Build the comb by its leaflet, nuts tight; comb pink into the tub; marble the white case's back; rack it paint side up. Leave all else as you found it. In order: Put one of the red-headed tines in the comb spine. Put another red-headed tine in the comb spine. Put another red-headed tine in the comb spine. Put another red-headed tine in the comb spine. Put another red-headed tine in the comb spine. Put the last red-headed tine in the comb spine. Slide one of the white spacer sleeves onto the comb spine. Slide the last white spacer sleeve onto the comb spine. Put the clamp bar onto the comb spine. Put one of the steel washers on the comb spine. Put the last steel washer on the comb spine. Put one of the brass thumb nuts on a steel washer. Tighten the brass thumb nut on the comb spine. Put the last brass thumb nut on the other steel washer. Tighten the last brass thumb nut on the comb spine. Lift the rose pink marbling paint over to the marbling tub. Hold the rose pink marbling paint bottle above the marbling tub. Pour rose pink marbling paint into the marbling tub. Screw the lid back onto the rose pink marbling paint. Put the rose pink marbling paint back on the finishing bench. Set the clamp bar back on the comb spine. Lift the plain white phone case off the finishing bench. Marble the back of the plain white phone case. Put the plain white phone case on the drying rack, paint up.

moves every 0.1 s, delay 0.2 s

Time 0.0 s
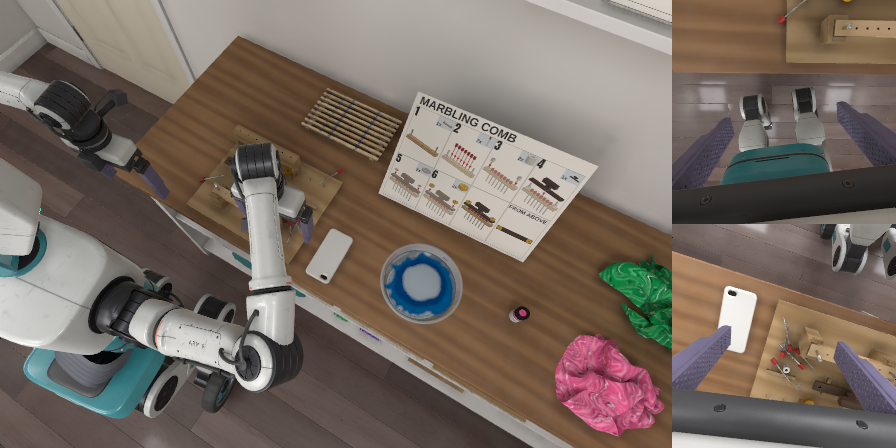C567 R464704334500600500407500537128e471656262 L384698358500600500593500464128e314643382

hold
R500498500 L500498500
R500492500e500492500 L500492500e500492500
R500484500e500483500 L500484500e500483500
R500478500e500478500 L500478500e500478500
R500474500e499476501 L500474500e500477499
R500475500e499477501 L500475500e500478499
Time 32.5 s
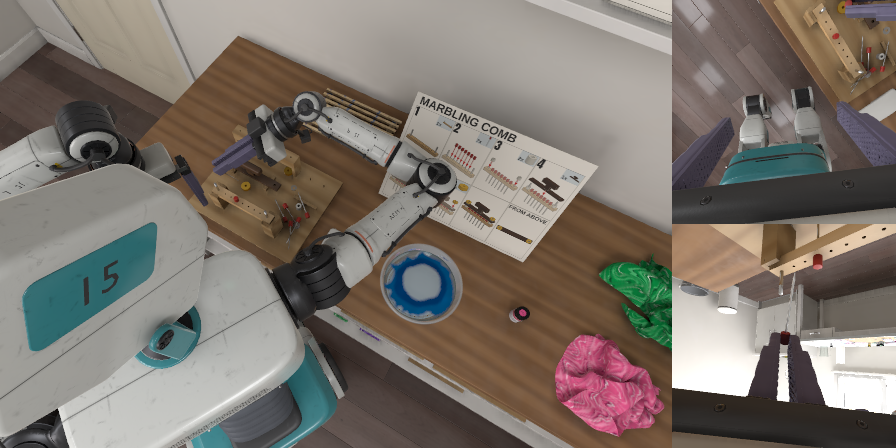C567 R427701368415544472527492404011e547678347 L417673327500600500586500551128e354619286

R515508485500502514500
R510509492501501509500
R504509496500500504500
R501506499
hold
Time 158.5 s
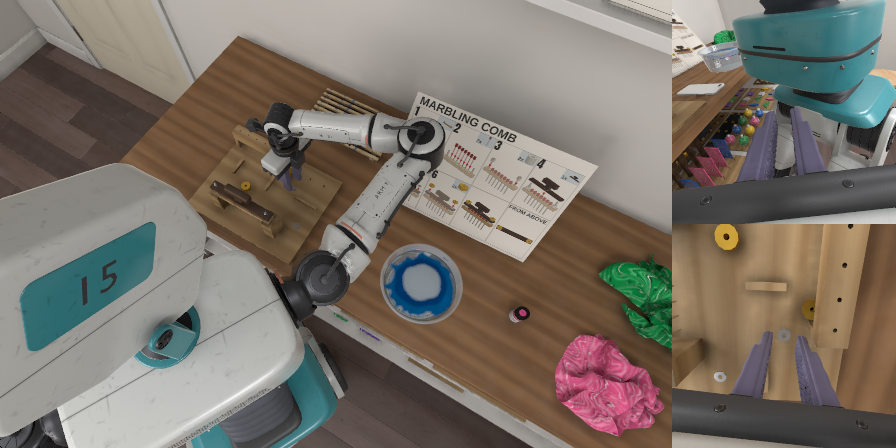C567 R466740382500600500559500580029e536658357 L392726290593525474473499404017e308679242

R500509500
R500506500
R500503500
hold
R500501500500500500497
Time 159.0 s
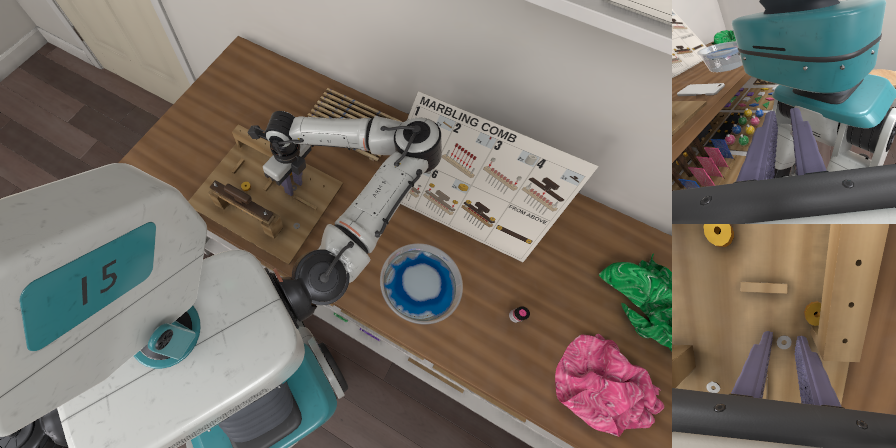C567 R466747382500600500559500580029e535660358 L392726290593525474473499404017e308679242

hold
hold
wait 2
R500501500500500500497
hold
R500501500500500500497
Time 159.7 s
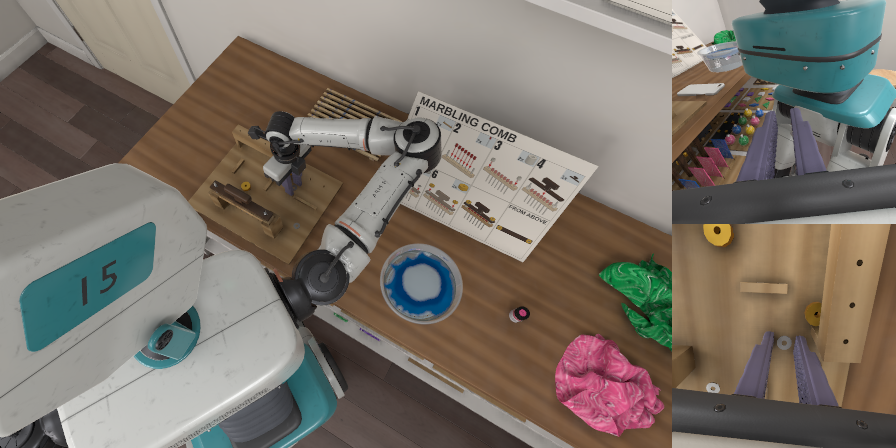C567 R466747382500600500559500580023e535660358 L392726290593525474473499404017e308679242

hold
R501501500500501500497
hold
R500501500500500500497
R500501500
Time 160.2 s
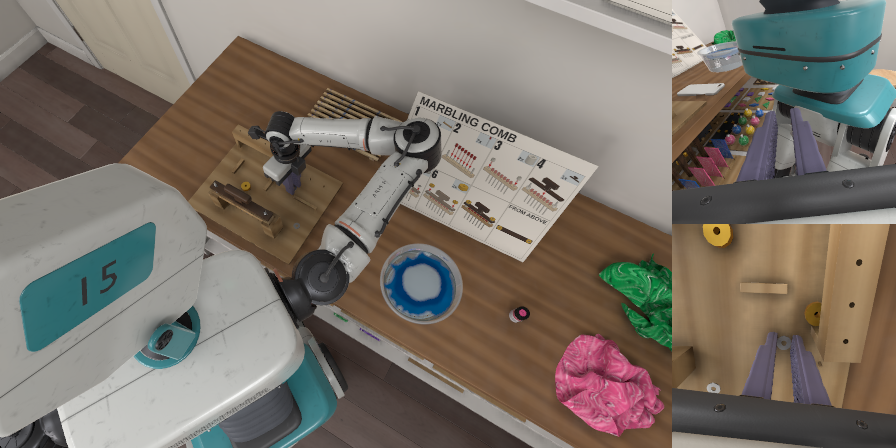C567 R466747382500600500560500580018e535660358 L392726290593525474473499404017e308679242

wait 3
R500497500
R498492501
R491483502500499500500
R482474502500498500500
R471468503500498500500e477481512
R461466504500498500500
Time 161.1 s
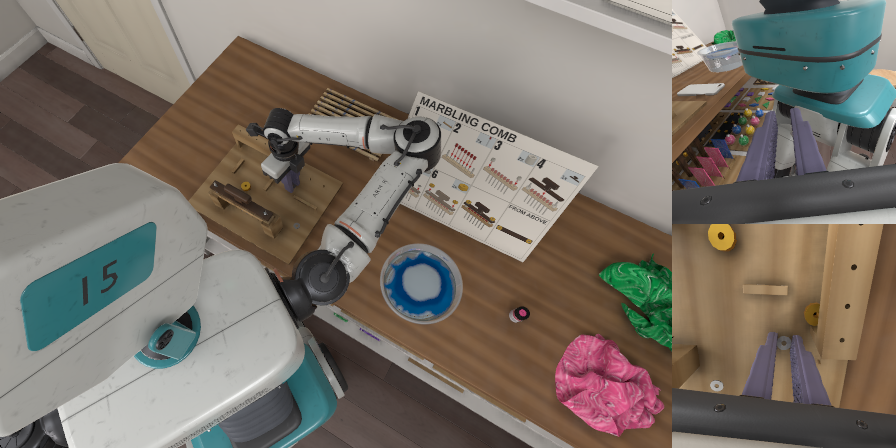C567 R465743382500600500559500580017e534659359 L392726290593525474473499404017e308679242

R455465505500497500500
R453464504500497500500
R453467498500497500500
R455471490500497500500
R459478479e465483503
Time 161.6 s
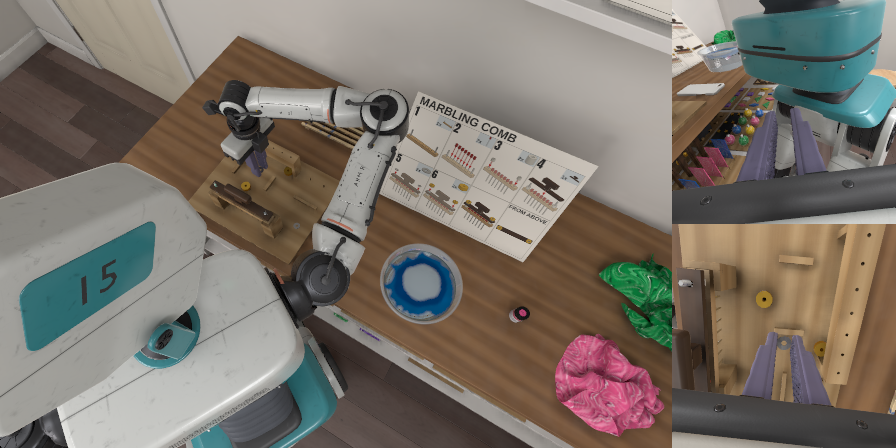C567 R441722384500600500555500584017e511646368 L392726290593525474473499404017e308679242

R464486472500498501500e469484500
R472495474500498501500
R481503480500498500500
R489508489
R496509496
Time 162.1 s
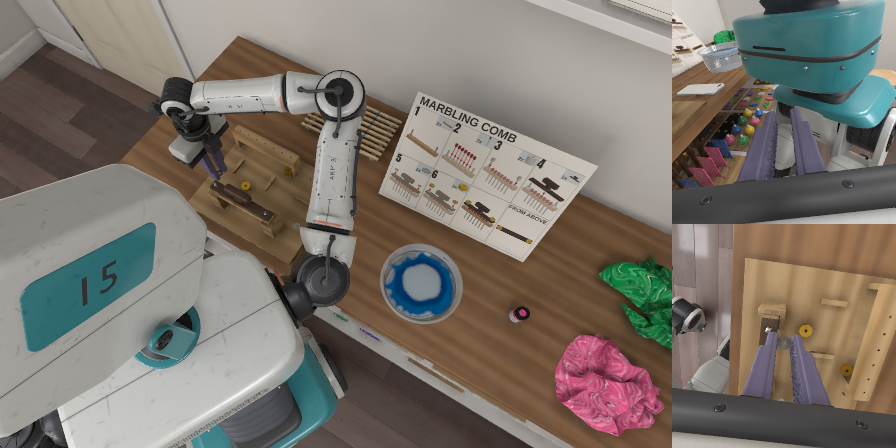C567 R422714372500600500552500586017e495640368 L392726290593525474473499404017e308679242

R500506499
hold
R500500500500500501500
hold
hold
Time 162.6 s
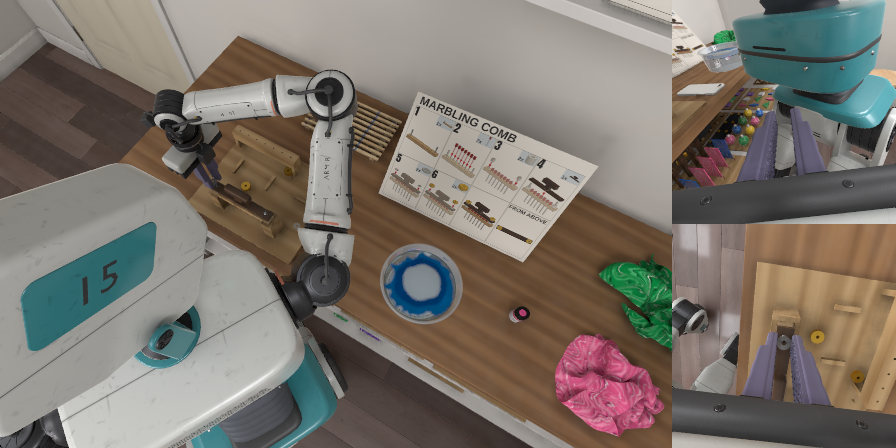C567 R420717370500600500551500586017e494640369 L392726290593525474473499404017e308679242

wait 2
R500501500
R500503500
R500506500
R500507500
R501506500
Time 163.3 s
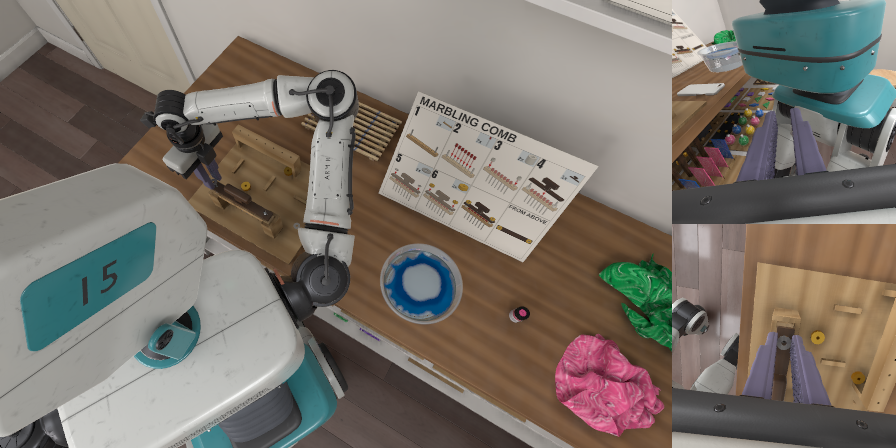C567 R420717370500600500551500586017e495641369 L392726290593525474473499404017e308679242

R501504501
R500502501
hold
hold
R500502500
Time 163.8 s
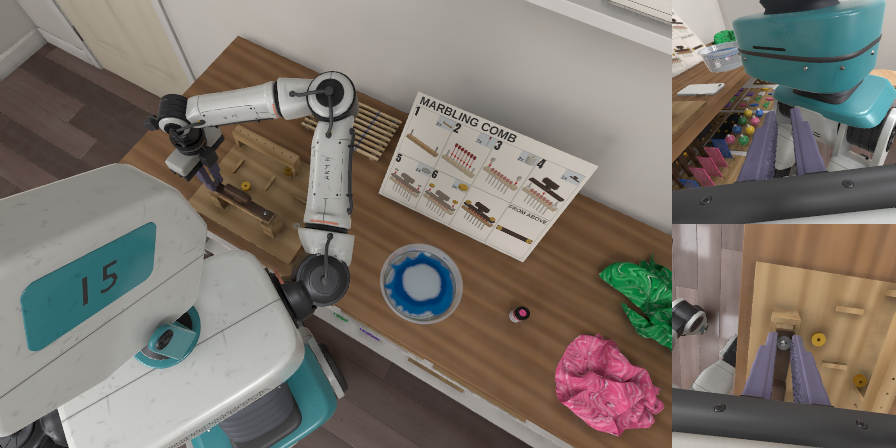C567 R420720370500600500551500586017e495642369 L392726290593525474473499404017e308679242

R500504500500500500508
R500505500
R500504500
hold
hold
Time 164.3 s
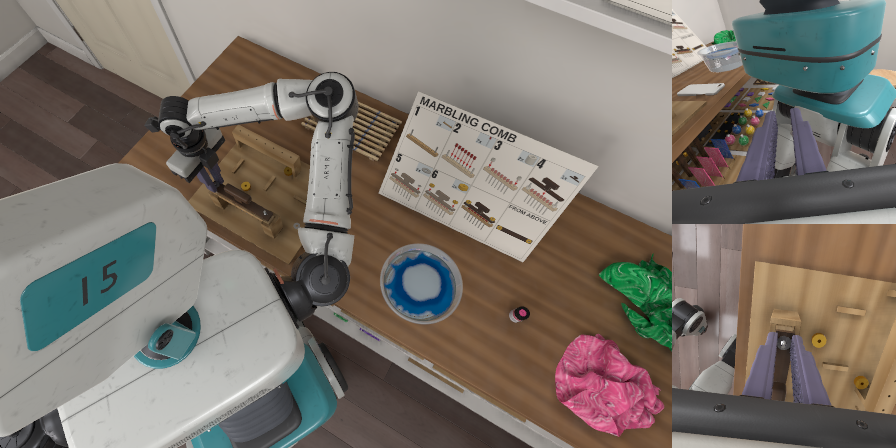C567 R420722370500600500551500586025e494643370 L392726290593525474473499404017e308679242

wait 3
R500496500500499500500
R502492501499498501500
R509487504498493502500
R518485508497487503504
R530485514496480505500
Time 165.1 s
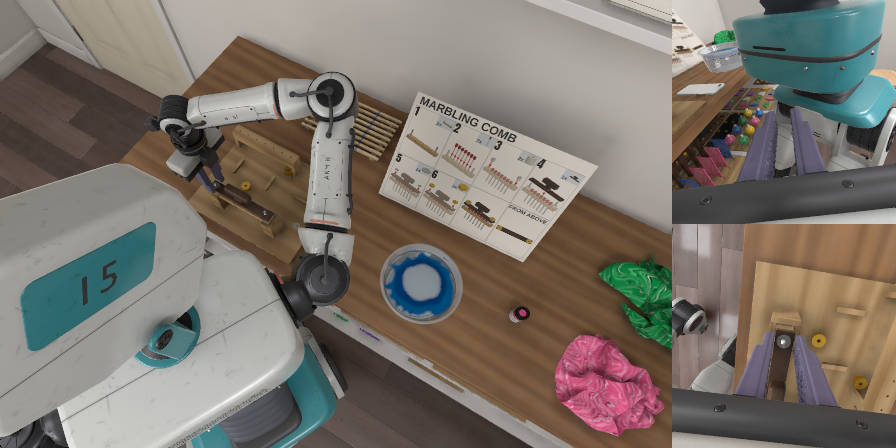C567 R421720371499600499548502588025e498643369 L392726290593525474473499404017e308679242

R540486519494475507500
R547489522494473508500
R549492521494472509500e545516486
R545498511495471510500
R539506498496471510500
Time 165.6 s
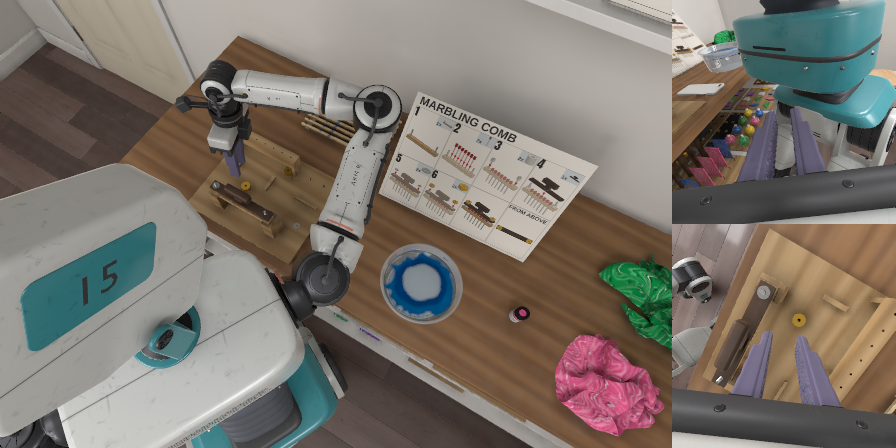C567 R438712379490599489512512598029e517649366 L392726290593525474473499404017e308679242

R532518481497472511500
R526528468498472512500
R524533461498473513500
R522533459498474514500
R520531460499475514500
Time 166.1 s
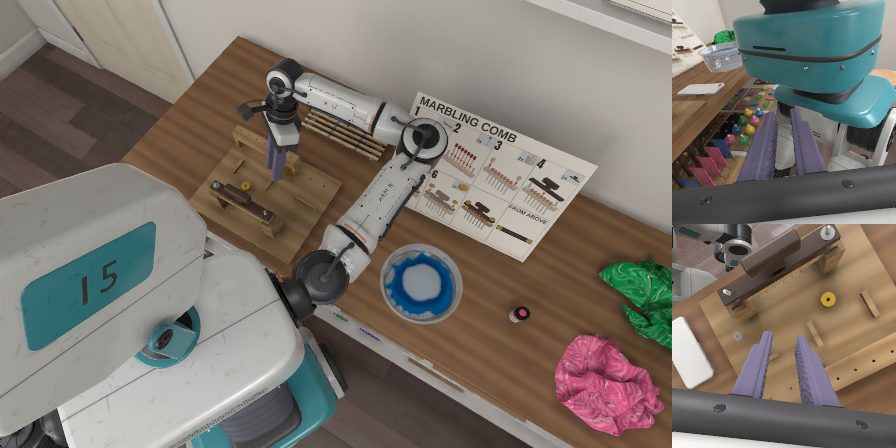C567 R458719374479594473457516589029e538660356 L392726290593525474473499404017e308679242

R518528464499478513500
R513521474499484509500
R508513484500490506500
R504506493500495503500
hold
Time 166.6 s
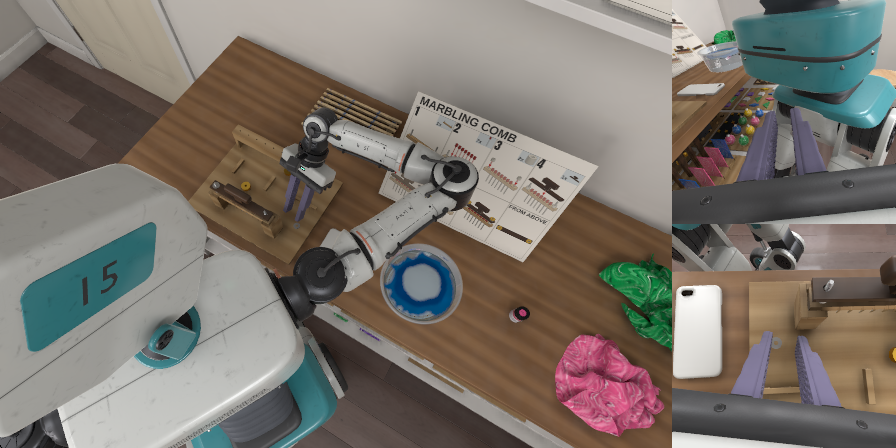C567 R469735355471587461422502563029e552668342 L392726290593525474473499404017e308679242

hold
hold
R499506499
R498512498500500499500
R497516497
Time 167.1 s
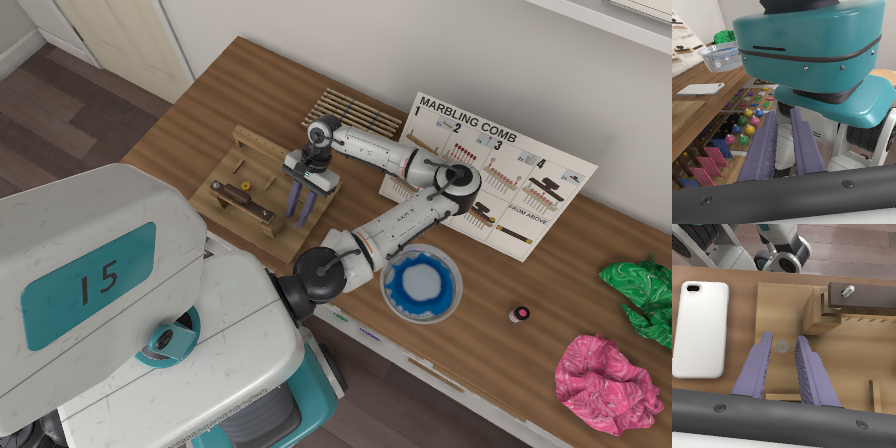C567 R470736353470586460419500559029e553669340 L392726290593525474473499404017e308679242

R497516496
R498514497
R498510498
R499505499
hold
